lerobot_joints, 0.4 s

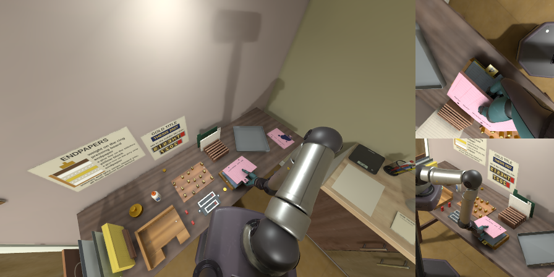R joints 24 75 3 116 124 43 -25, 453 23 108, 63 75 -21, -6 -22 -97, 2, tips 15 39 125, 21 57 126, 4 56 126, -13 53 121, -26 52 109. Torso joints 896. Base. Camera 16 169 975, 60 14 -79, 22 -97 0
{"j1.pos": 24.4, "j2.pos": 74.6, "j3.pos": 3.4, "j4.pos": 116.1, "j5.pos": 124.5, "j6.pos": 43.4, "j7.pos": -25.0, "grip.pos": 2, "thumb_x.pos": 15.3, "thumb_y.pos": 38.9, "thumb_z.pos": 124.6, "index_x.pos": 21.2, "index_y.pos": 56.6, "index_z.pos": 126.1, "middle_x.pos": 4.2, "middle_y.pos": 55.5, "middle_z.pos": 125.5, "ring_x.pos": -12.8, "ring_y.pos": 53.4, "ring_z.pos": 121.3, "little_x.pos": -26.0, "little_y.pos": 52.1, "little_z.pos": 108.9, "t1.pos": 895.9, "forward.pos": 0.0, "left.pos": 0.0, "turn_left.pos": 0.0}

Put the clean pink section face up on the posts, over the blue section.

{"j1.pos": 22.2, "j2.pos": 76.8, "j3.pos": 2.6, "j4.pos": 115.7, "j5.pos": 131.2, "j6.pos": 44.7, "j7.pos": -29.8, "grip.pos": 0, "thumb_x.pos": 13.7, "thumb_y.pos": 58.9, "thumb_z.pos": 116.6, "index_x.pos": 20.7, "index_y.pos": 43.6, "index_z.pos": 121.1, "middle_x.pos": 4.4, "middle_y.pos": 53.5, "middle_z.pos": 124.8, "ring_x.pos": -11.9, "ring_y.pos": 50.6, "ring_z.pos": 120.2, "little_x.pos": -26.9, "little_y.pos": 52.1, "little_z.pos": 108.9, "t1.pos": 896.0, "forward.pos": 0.0, "left.pos": 0.1, "turn_left.pos": 0.0}
